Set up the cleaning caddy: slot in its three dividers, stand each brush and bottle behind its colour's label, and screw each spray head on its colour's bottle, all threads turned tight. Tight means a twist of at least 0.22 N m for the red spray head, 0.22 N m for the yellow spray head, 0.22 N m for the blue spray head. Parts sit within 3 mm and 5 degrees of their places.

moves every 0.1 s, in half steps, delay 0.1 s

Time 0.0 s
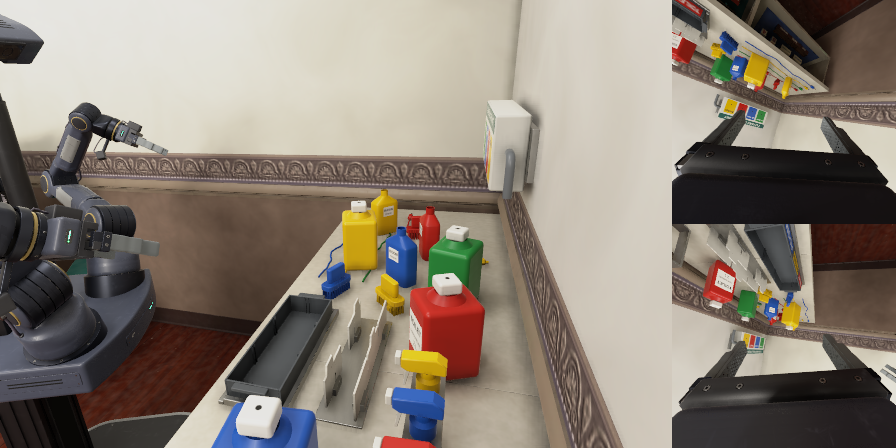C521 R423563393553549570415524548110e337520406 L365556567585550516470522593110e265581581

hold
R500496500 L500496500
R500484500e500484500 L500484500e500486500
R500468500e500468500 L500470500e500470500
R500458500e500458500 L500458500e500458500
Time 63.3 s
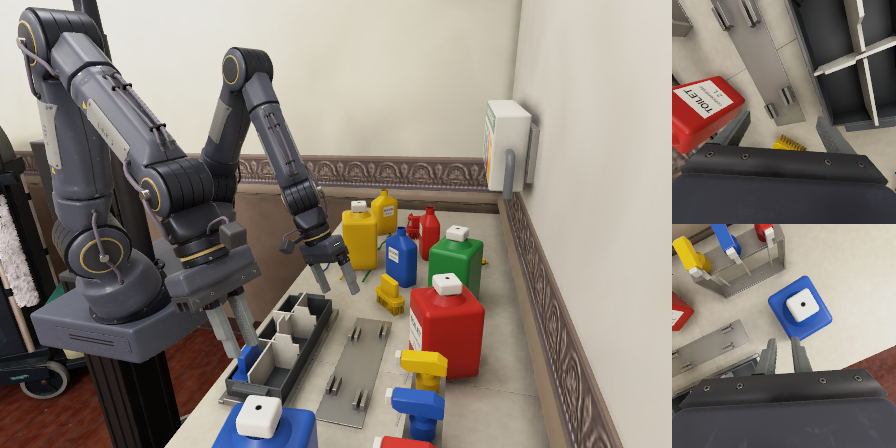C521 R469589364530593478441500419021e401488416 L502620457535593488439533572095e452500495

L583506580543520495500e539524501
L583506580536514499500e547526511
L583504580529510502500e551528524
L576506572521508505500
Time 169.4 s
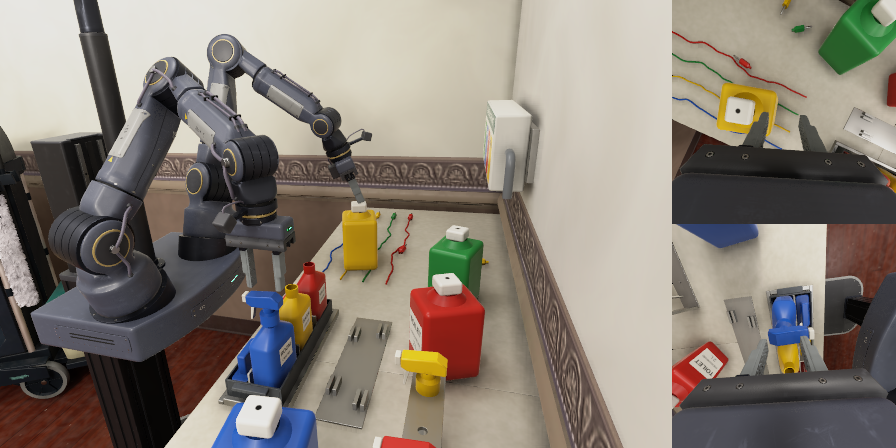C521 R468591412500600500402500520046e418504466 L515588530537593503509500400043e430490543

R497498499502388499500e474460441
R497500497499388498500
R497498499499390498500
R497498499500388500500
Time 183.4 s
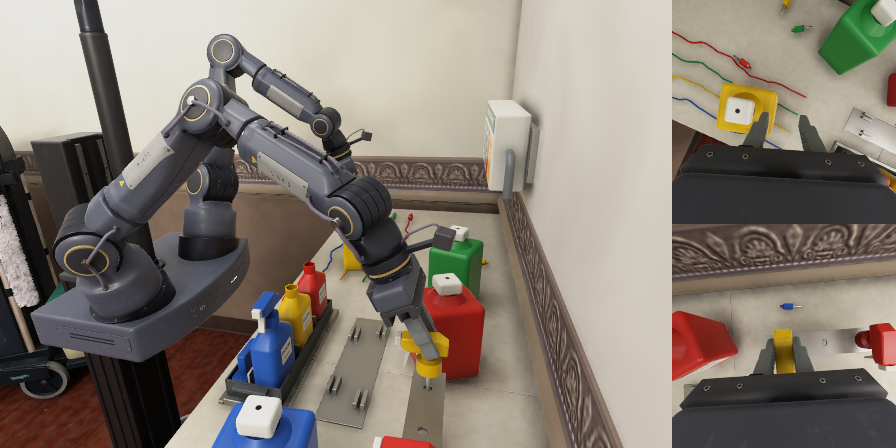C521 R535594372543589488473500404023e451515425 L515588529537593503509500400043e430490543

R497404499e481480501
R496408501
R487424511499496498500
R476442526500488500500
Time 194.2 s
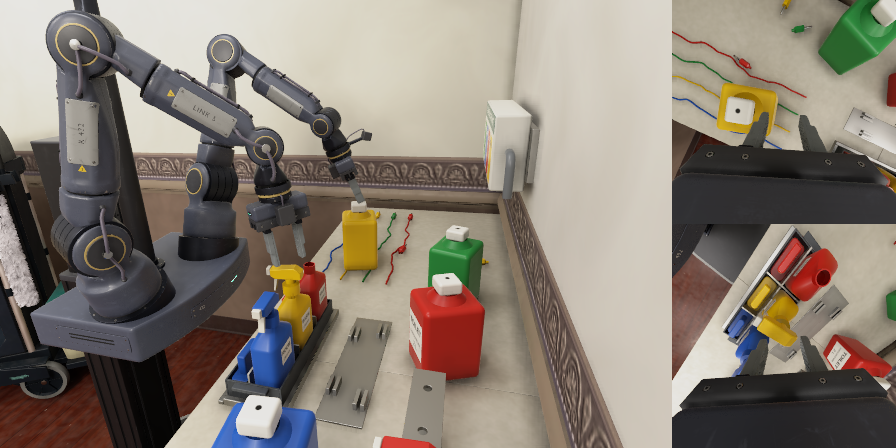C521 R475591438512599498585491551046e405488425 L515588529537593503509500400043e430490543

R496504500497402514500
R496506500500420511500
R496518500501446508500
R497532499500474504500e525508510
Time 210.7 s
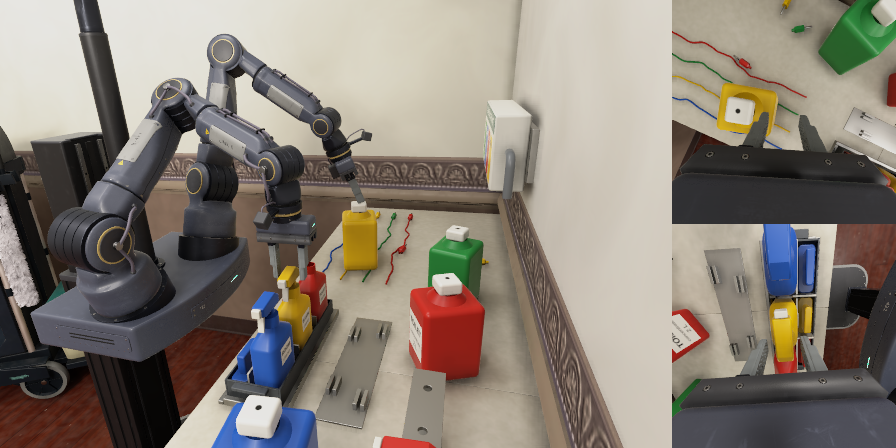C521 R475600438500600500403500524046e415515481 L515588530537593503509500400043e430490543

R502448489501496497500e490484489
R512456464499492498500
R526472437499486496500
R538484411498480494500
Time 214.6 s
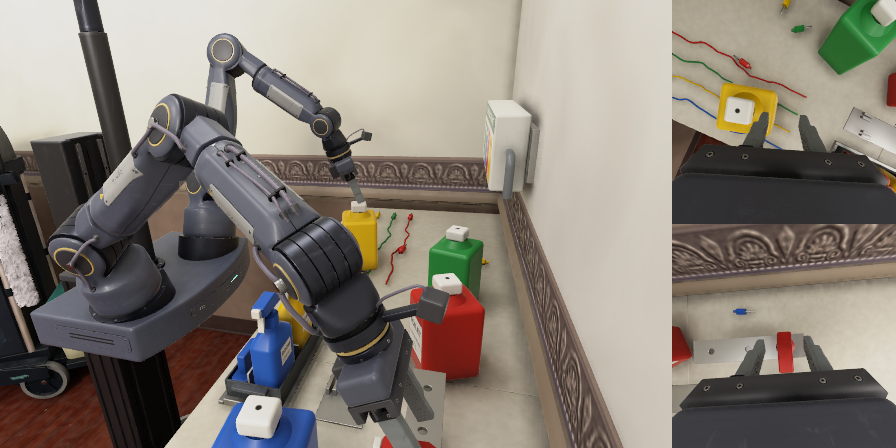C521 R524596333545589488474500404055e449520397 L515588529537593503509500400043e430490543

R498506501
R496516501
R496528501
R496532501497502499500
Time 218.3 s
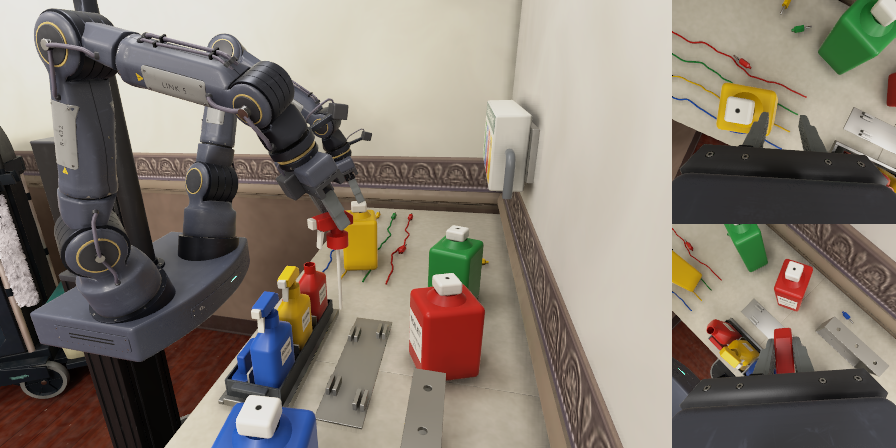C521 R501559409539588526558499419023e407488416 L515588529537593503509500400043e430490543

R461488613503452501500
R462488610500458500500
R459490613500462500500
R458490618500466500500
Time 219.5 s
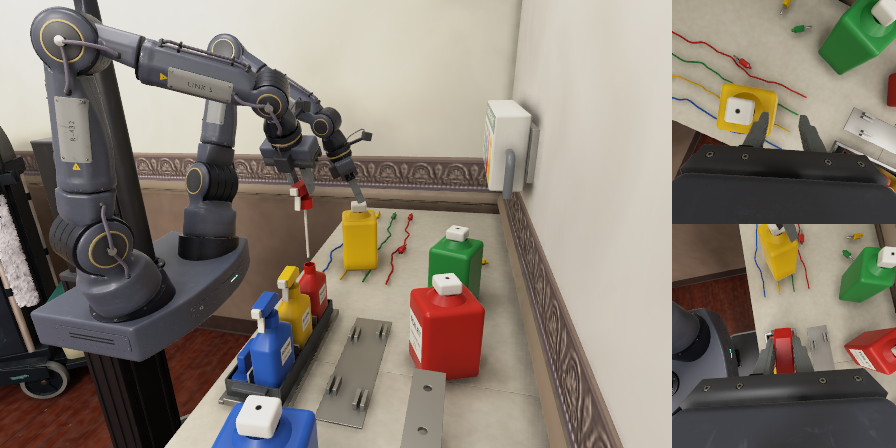C521 R483563466516589543593500464023e400486425 L515588529537593503509500400043e430490542

R497502497
hold
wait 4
R497500497
hold
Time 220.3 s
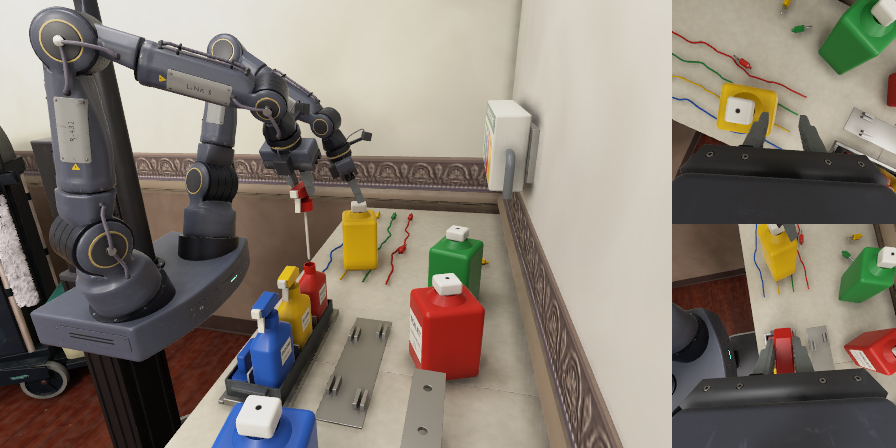C521 R483563466517588544593500464023e400486424 L515588530537593503509500400043e430490543

hold
hold
R499512498
R500530496499500503500
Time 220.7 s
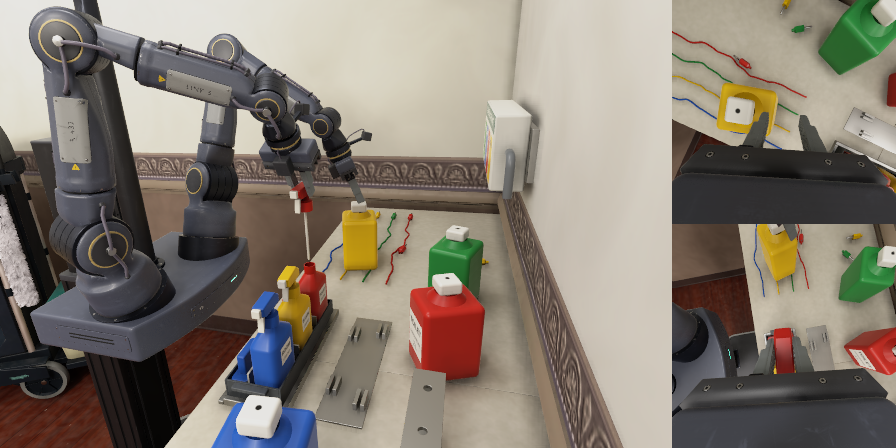C521 R482564465517588544593500464023e400486424 L515588529537593503509500400043e430490543

R499558498
R499578503496502501500
R500592511484502504500e542514555
R502592518473500508500
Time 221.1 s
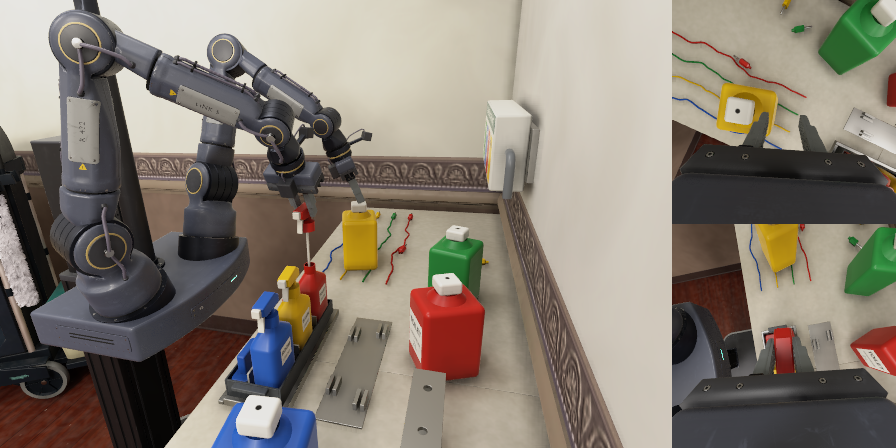C521 R483578465516590541593501463023e405488427 L515588529537593503509500400043e430490542

R501580515471500509500
R500560504478500504500
R497538499488500502500
R496520495
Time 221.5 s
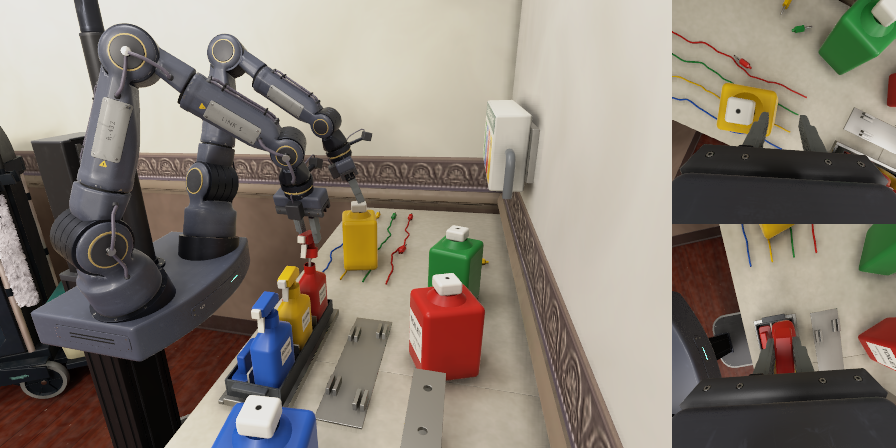C521 R484593468511596525593499463023e413492442 L515588530537593503509500400043e430490543

R497508497
hold
R497498499
hold
hold
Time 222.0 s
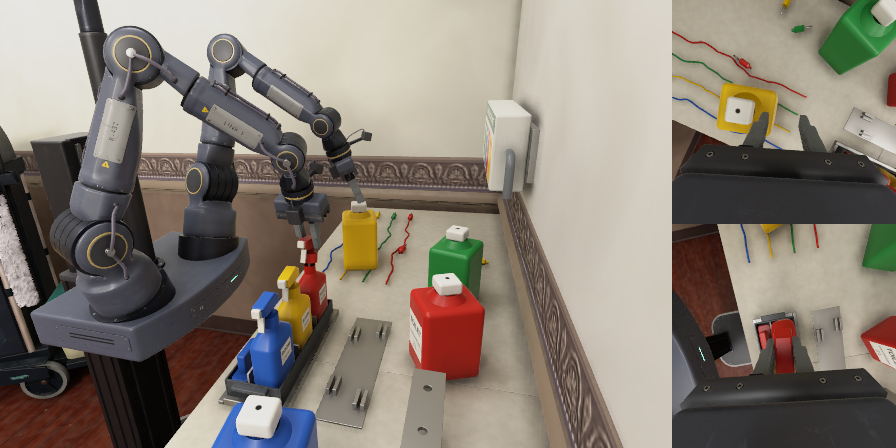C521 R484596468511597523593499463023e415493443 L515588530537593503509500400043e430490543

R497500499
R497502499499500498500
R496504500
R497504499
R497504497
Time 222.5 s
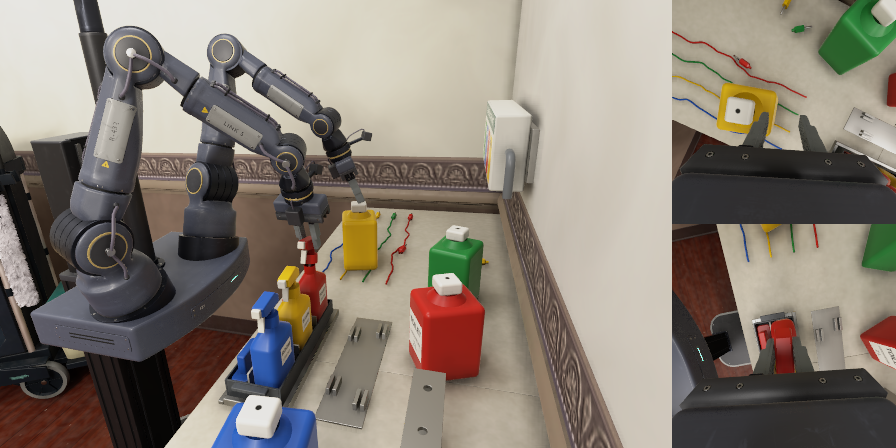C521 R484597468511597523593498463023e415493444 L515588530537593503509500400043e430490543

R495502493
R495500491
R495498491
R495498493502500499500
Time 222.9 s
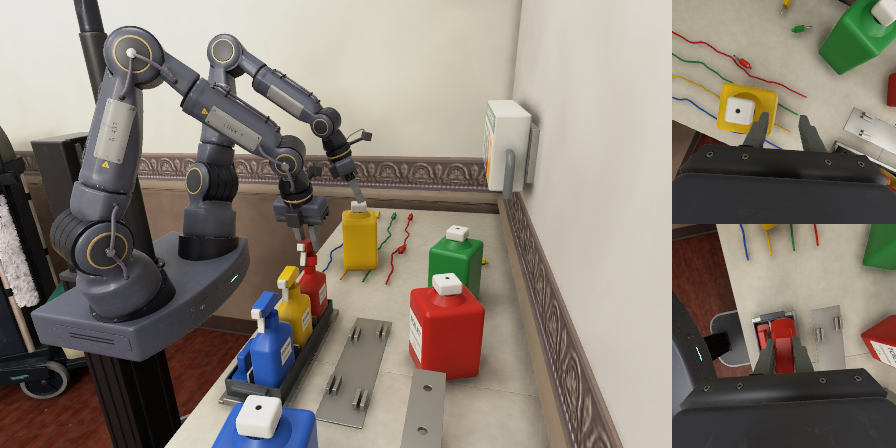C521 R483597467511597523593498463023e415493443 L515588530537593503509500400043e430490543

R497500492506500498500
R497502492509500497500
R495502493516500496500
R494502496518500496500
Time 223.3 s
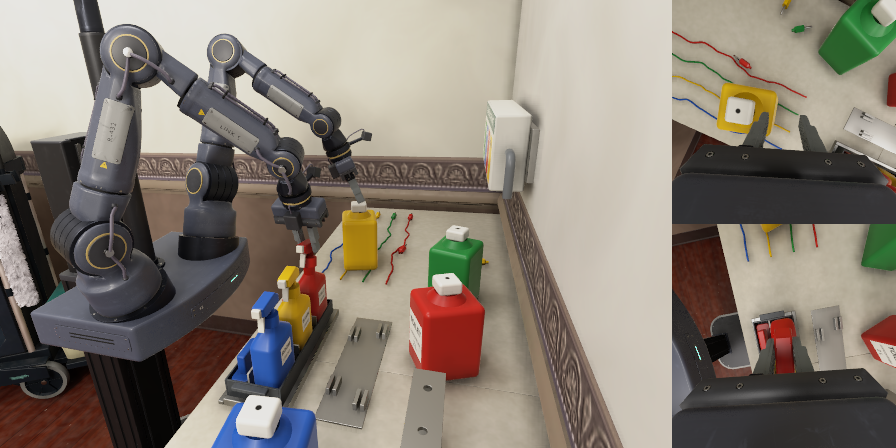C521 R483598466513596527593498463023e415492440 L515588530537593503509500400043e430490543

R496502495517500494500e506498466
R497502497517500494500
R497504497516500496500
R499504498511500496500
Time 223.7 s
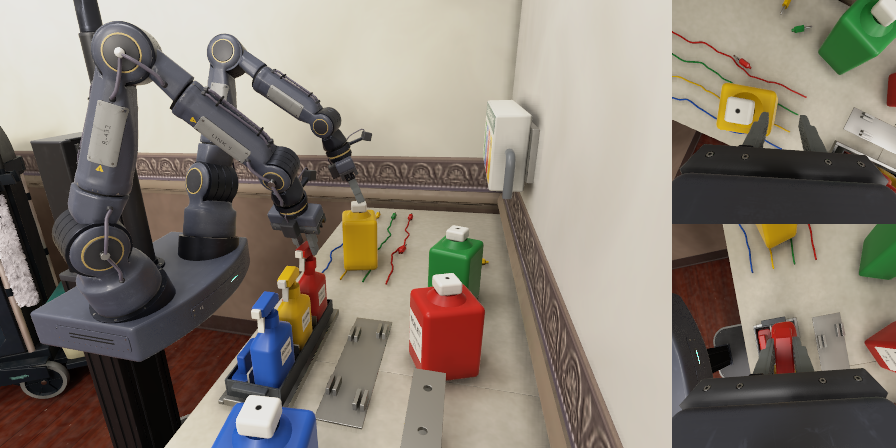C521 R483599465516591539593499463023e417492432 L515588530537593503509500400043e430490543

R498504501506500498500
R498504501
R497506499
R497506499
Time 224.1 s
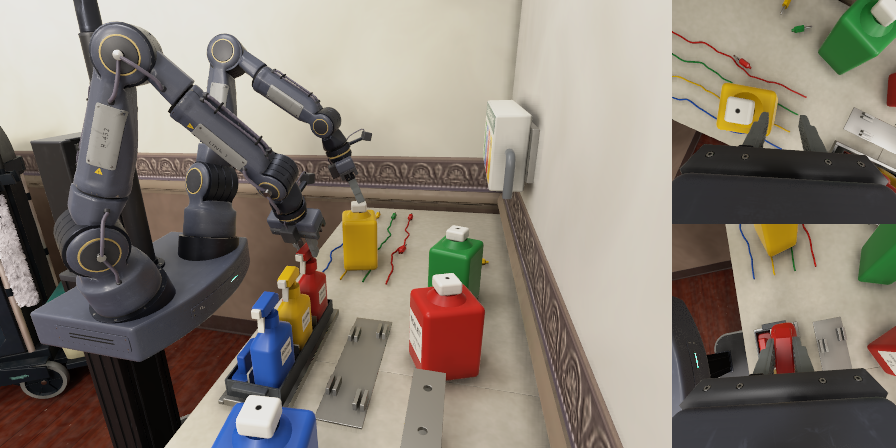C521 R483600465517588543593500463023e419492428 L515588529537593503509500400043e430490543

hold
hold
hold
Re508504480
Re511504466
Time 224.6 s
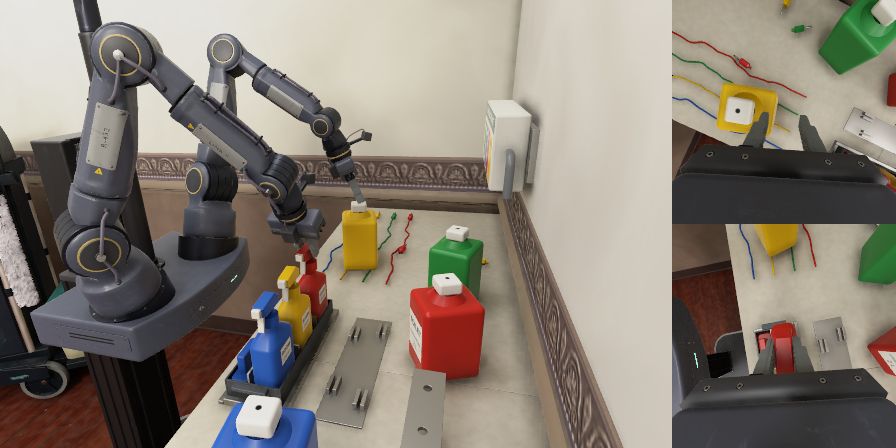C521 R483600465517588543593500463023e419492428 L515588530537593503509500400043e430490542

Re512504464
R497506499500506500500e510504469
R497506499500520500500e498500484
R499506498500540500500
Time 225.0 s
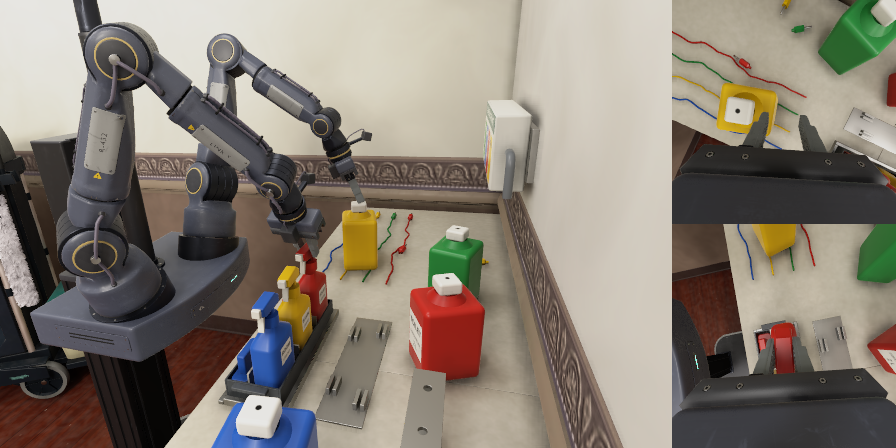C521 R483600465519588543592500460023e420492421 L515588529537593503509500400043e430490542

R499506496500560500500
R499506496500576500500
R499508496498586501500
R498508494498586501500
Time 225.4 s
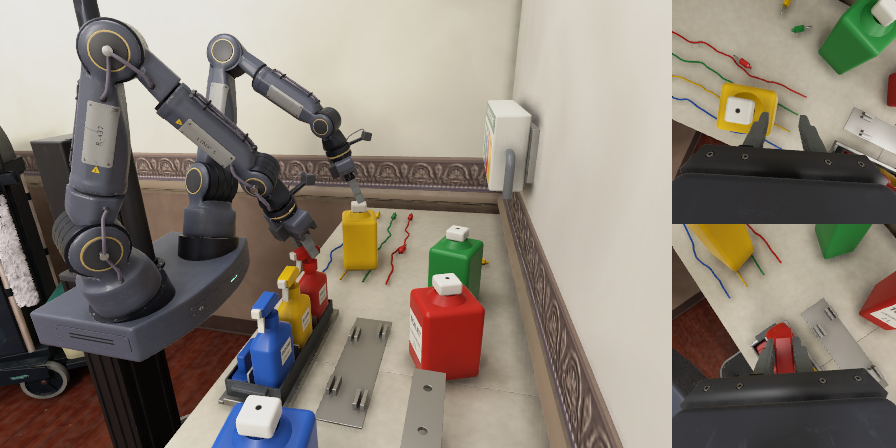C521 R484600465536588530564500423023e414490428 L515588529537593503509500400043e430490542

R498508494500576500500
R498508494500564500500e450532629
R498506494500548500500
R497506497500530500523
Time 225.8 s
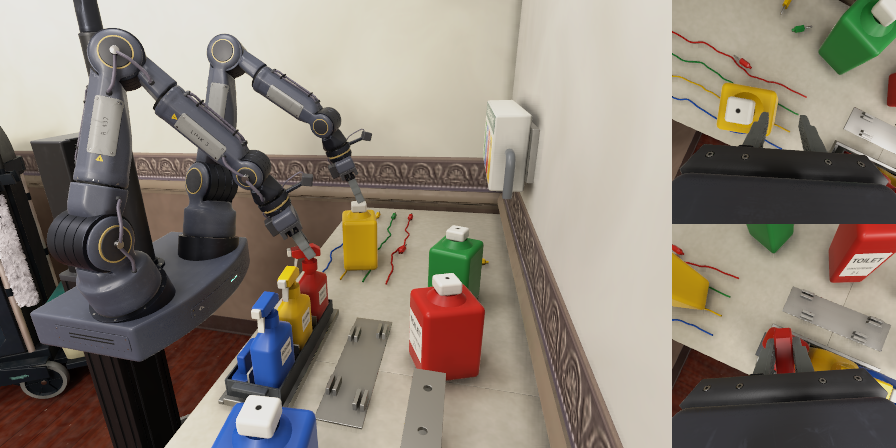C521 R484600464546588508517500402023e401493455 L515588530537593503509500400043e430490542

hold
hold
R499506496500502500500
hold
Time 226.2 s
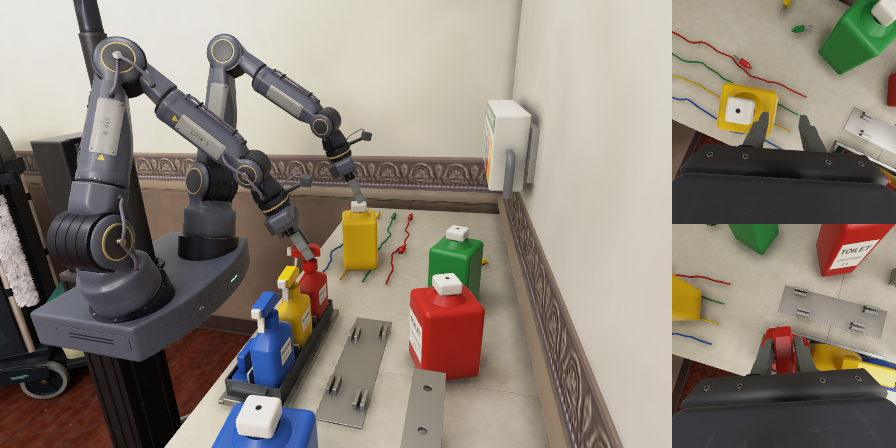C521 R483601464546588504508500400036e398496463 L515588530537593503509500400043e430490542

R497498499
R496494500
R497482499e490496495
R497470499e484490487
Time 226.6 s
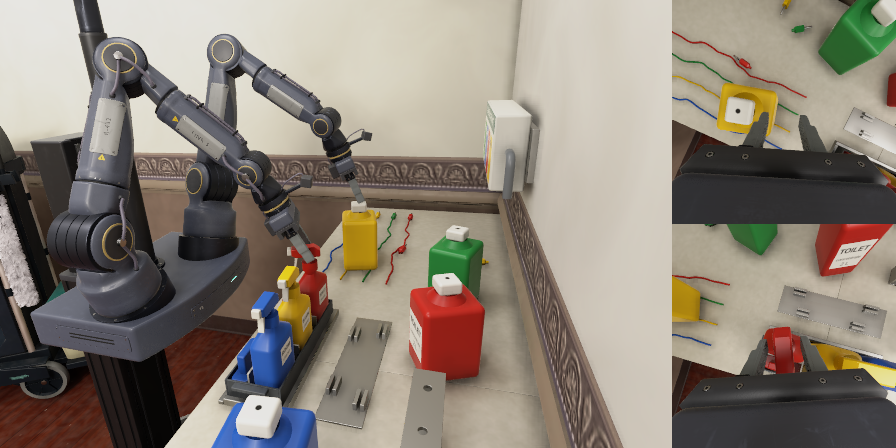C521 R484600464547588503507500400046e398496463 L515588530537593503509500400043e430490543

R497456499498496501500e477486479
R497454499492486503500e480486473
R497470499482466504500
R497486497471442509500
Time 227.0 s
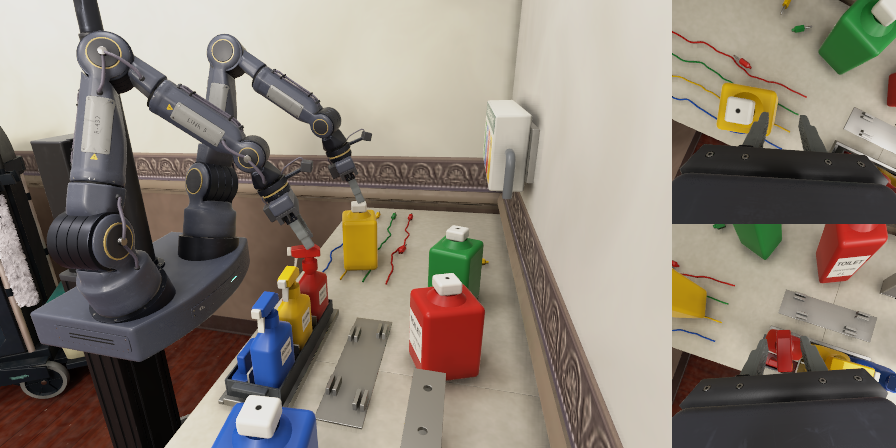C521 R484592464545589503516496401046e394494459 L515588530537593503509500400043e430490543

R497494497462420512500
R496496500458406513500
R496498500460400513500
R495498498464398513500e536492459
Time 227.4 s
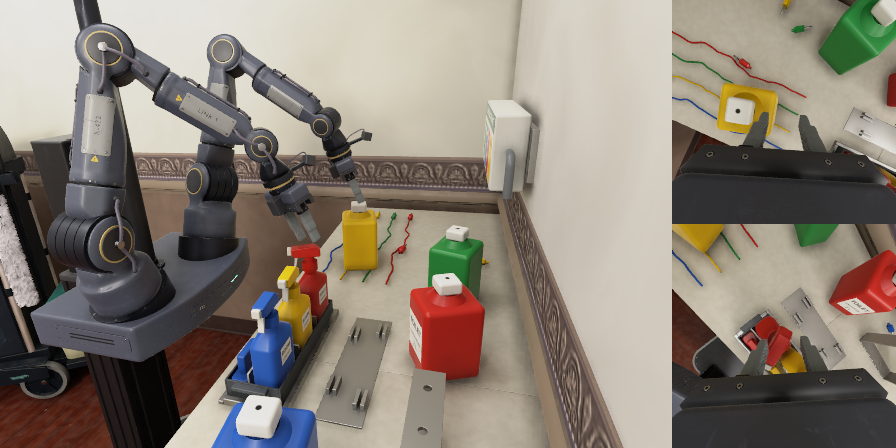C521 R483590464536593502564477427046e399491450 L515588530537593503509500400043e430490543

R495498498466392512500
R496498500469392514500
R496500500471392513500
R496500500475394513500e537506467
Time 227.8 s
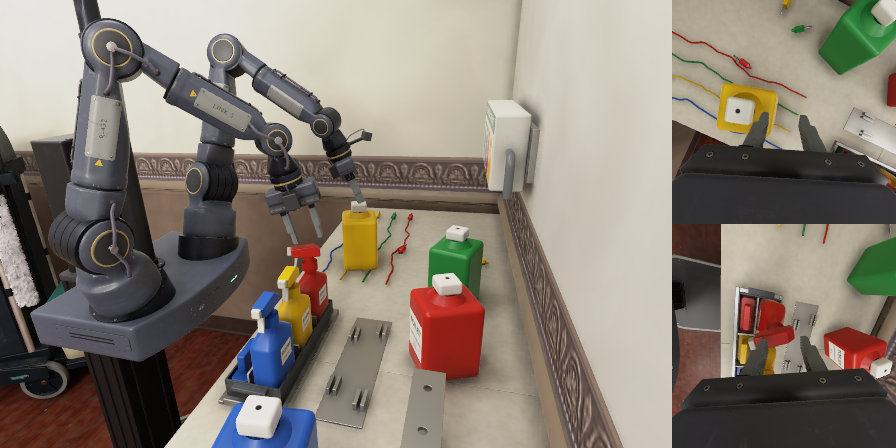C521 R483590464523597502597477510046e407490441 L515588530537593503509500400043e430490542

R496500500478390515500
R495500498482392515500
R495502498487388516500e540510470
R495504498491392516500
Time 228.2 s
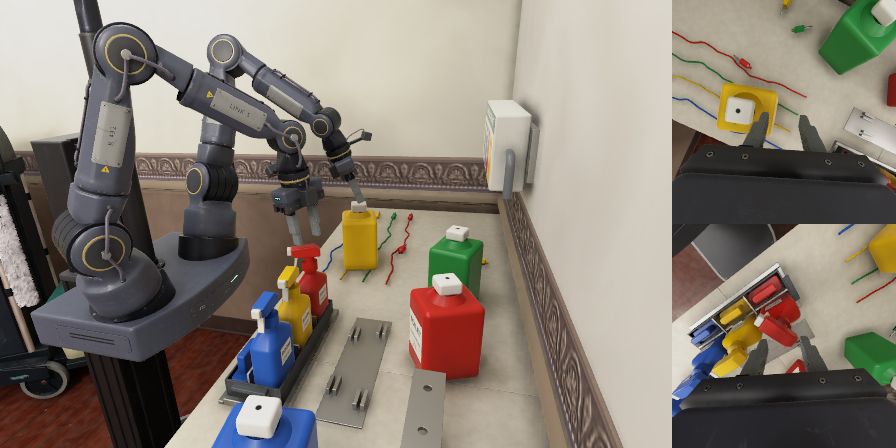C521 R483591464513599501567491574046e415491433 L515588530537593503509500400043e430490543

R496504500494406513500
R497508499496424512500
R496522500498454507500
R496532500501478502500
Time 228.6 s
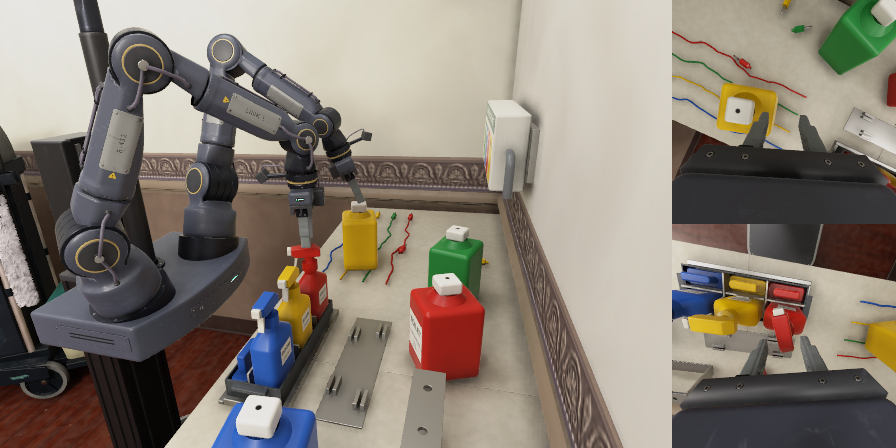C521 R482592464501600500499500600046e423494428 L515588530537593503509500400043e430490543

R496534500
R499526498500498500460e511508513
R497514499500500500460
R497504499500500500460
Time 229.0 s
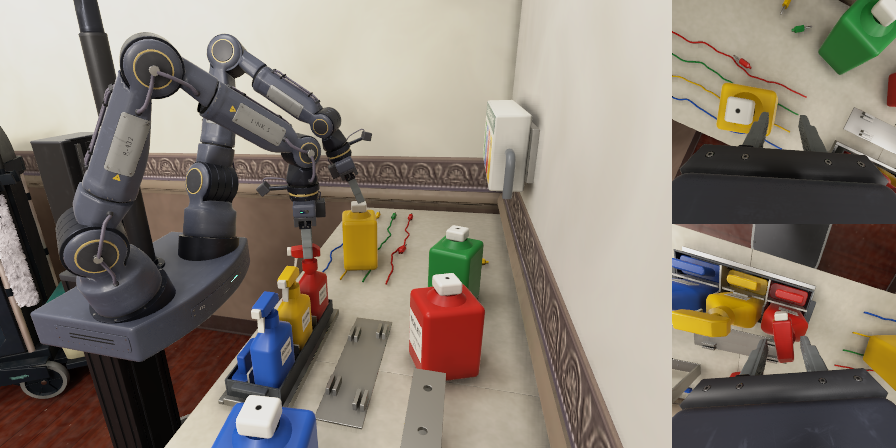C521 R482599464500600500493500600046e427496429 L515588530537593503509500400043e430490543

hold
hold
R497498499500500500466
hold
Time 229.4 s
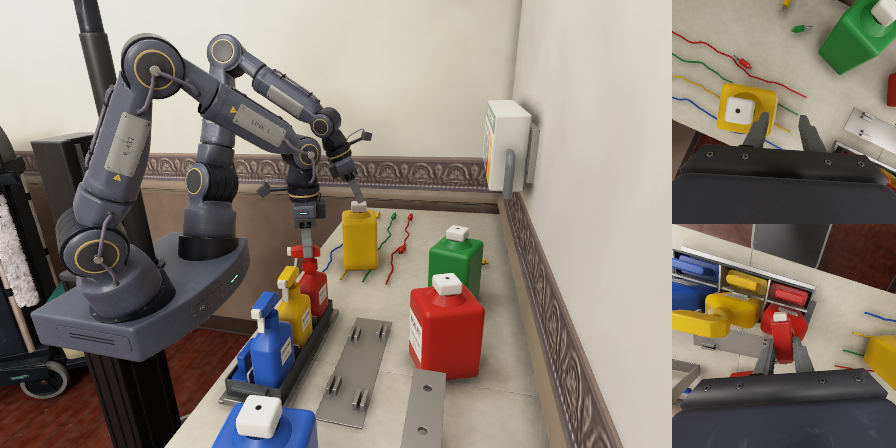C521 R482599464500600500493500600023e427496430 L515588530537593503509500400043e430490543

hold
R497498499500506500500
R497498499500522500500
R497498499500540500500
R499500498499558498500
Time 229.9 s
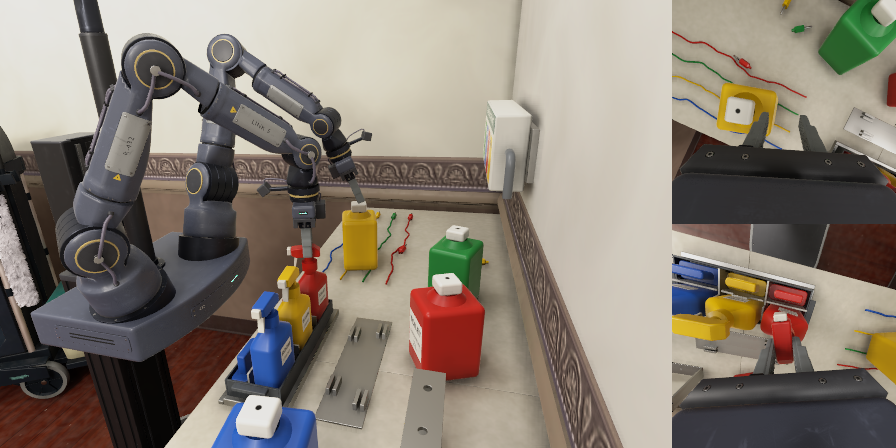C521 R482599464499600500500500600023e427496430 L515588530537593503509500400043e430490543

R497500499499578498500
R497500499499598498500e483496536
R499500498499610498500
R499500498499614498500
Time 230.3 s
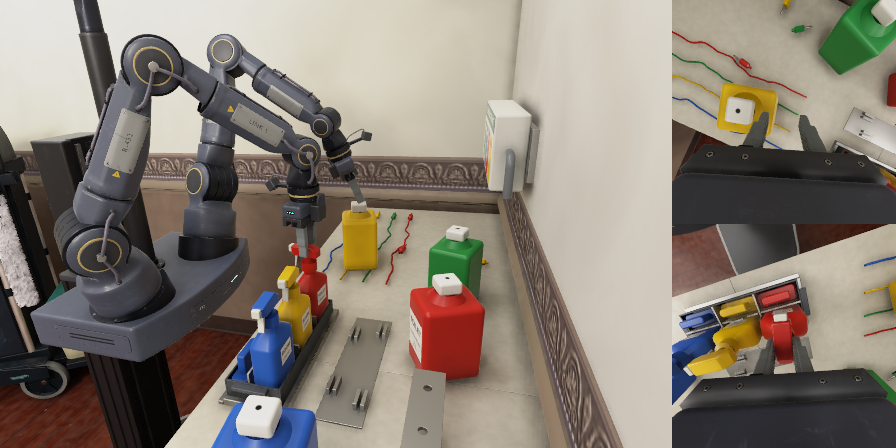C521 R482599464499600500553500585023e424495435 L515588530537593503509500400043e430490543

R499500498497614499500e483502547
R499500496497618499500
R497500499499616498500e482506549
R497500497499616498500
